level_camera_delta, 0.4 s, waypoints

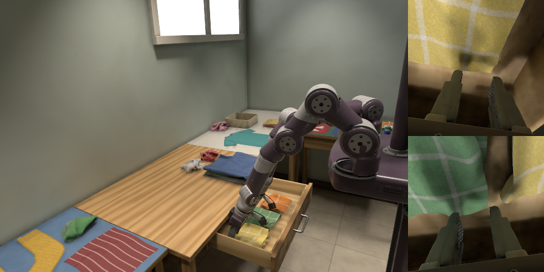R 149 768 1088, -31 93 20, -53 1 -85, 36. L 73 770 959, -29 94 19, -54 0 -84, 36. Base. Camera 1485, -2 32 95, 100 7 0

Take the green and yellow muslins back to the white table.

R496521506503500505500 L498521505500500500500
